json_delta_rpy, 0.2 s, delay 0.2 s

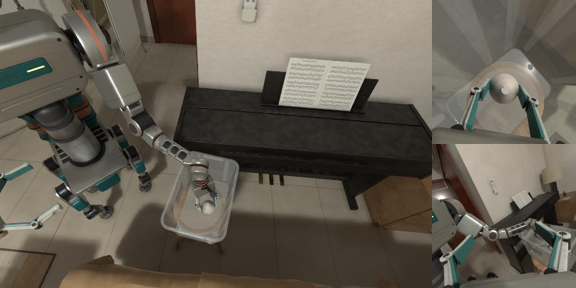R 509 -64 1033, -14 99 -7, 98 12 -18, 144. L 716 339 549, 35 -10 -93, -26 -97 0, 70. Camera 972 132 1562, -42 39 -82, 65 76 3

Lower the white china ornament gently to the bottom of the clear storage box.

{"left": {"position": {"x": 0.3, "y": -0.9, "z": -12.7}, "grip": 0.39}}
